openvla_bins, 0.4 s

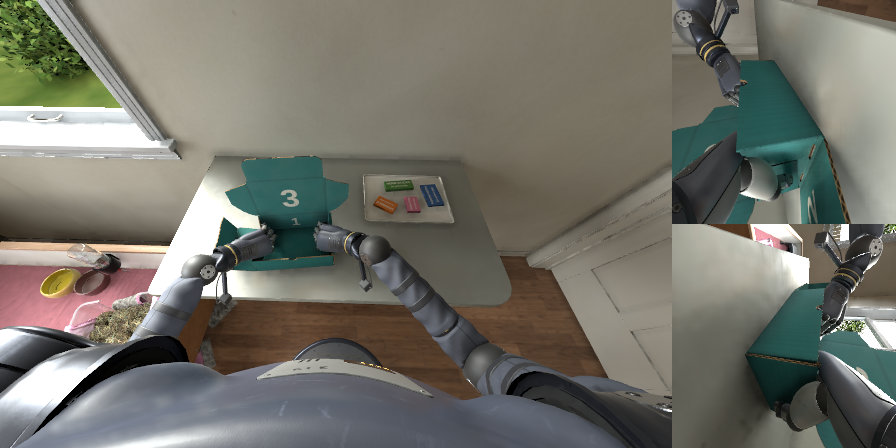R -21 35 705, -4 -24 97, -100 5 -3, 10, tips 12 32 124, 21 56 123, 4 59 123, -12 59 122, -27 61 109. L -220 43 701, -10 -32 94, -99 14 -5, 0, tips 11 -38 124, 21 -51 126, 4 -51 124, -12 -50 121, -27 -50 109. Base. Head 5 56. Camera 1482, 0 -56 -83

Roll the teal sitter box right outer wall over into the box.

128 128 127 128 134 120 0 128 134 125 128 124 127 128 125 128 128 127 128 129 126 128 127 115 107 105 157 124 24 128 140 130 129 117 129 127 121 129 128 122 128 128 120 128 128 128 128 128 128
